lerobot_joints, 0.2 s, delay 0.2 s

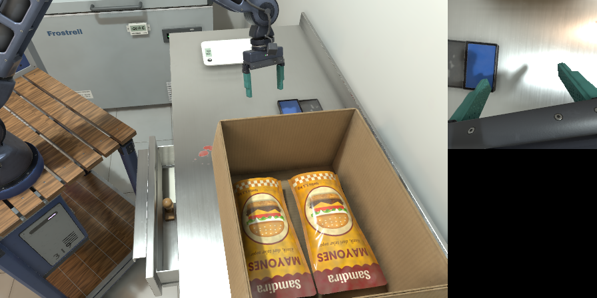R joints -81 43 -35 85 -1 57 80, 639 554 1007, 32 -24 -92, -46 -89 7, 100. Camera 1012 -146 1635, -39 52 -76, 79 61 0
{"j1.pos": -80.7, "j2.pos": 42.6, "j3.pos": -35.2, "j4.pos": 85.5, "j5.pos": -0.8, "j6.pos": 57.5, "j7.pos": 80.1, "grip.pos": 91}

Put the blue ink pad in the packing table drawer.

{"j1.pos": -80.6, "j2.pos": 58.8, "j3.pos": -40.6, "j4.pos": 62.3, "j5.pos": 1.4, "j6.pos": 72.5, "j7.pos": 97.8, "grip.pos": 91}
